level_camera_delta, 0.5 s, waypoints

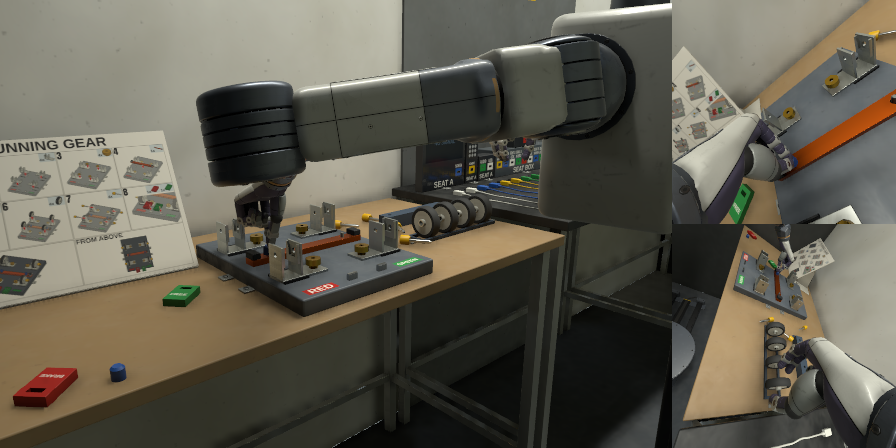R 421 163 1230, 0 100 0, -98 0 -20, 40, tips 15 19 124, 24 74 126, 6 74 125, -10 40 66, -22 39 59. L -133 272 935, -2 100 3, 62 3 -78, 0, tips 14 -38 125, 17 -47 124, 6 -44 71, -10 -41 64, -21 -40 57. Base. Camera 1164, -1 25 97, 100 2 0

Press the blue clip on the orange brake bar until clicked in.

R496501501500500500501t500500500i500500500m500500500r500500500l501500500 L499527496497500498500t502488496i501506497m500500499r500500499l501500499
